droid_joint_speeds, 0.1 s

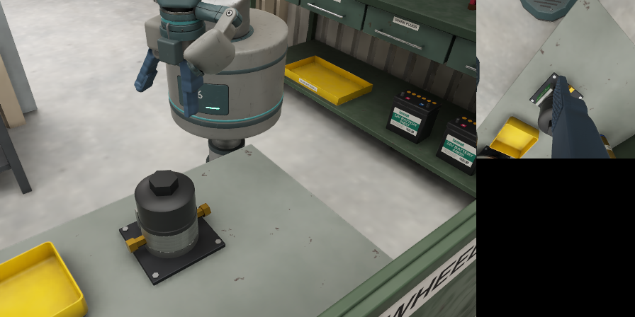R joints -16 19 120 0 40 25, 459 123 194, 0 0 -100, 16 99 0, 90. Torso joints 258. Base. Camera 998 423 567, -73 -28 -62, -36 93 1

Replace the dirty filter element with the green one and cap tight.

[0.06, 0.22, -0.37, 0.01, 0.16, 1.39, 0.08, 0.000, 0.000, 0.000, 0.00]
